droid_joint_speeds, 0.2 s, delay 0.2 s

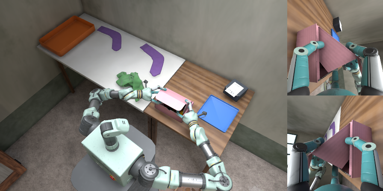R joints 75 60 -79 123 -141 22 44, 549 -113 117, 63 75 -22, -28 -4 -96, 64, tips 0 -41 147, 35 18 146, -35 20 146. L joints 50 42 -47 132 -163 61 32, 536 52 120, 72 -66 -22, 28 0 96, 66, tips 0 40 147, 37 -19 147, -36 -21 147. Torso joints 191. Base. Camera -208 -428 1345, 43 38 -81, 64 -77 -2

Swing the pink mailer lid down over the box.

[0.00, -0.01, 0.00, 0.00, -0.01, 0.01, 0.01, 0.53, 0.000, 0.000, 0.000, 0.000, 0.000, 0.000, 0.000, 0.000, 0.000, -0.09, -0.05, 0.11, 0.00, 0.03, 0.02, -0.13, 0.53, 0.000, 0.000, 0.000, -0.003, -0.005, 0.001, 0.000, 0.000, 0.000, 0.000, 0.000, 0.000, 0.00]
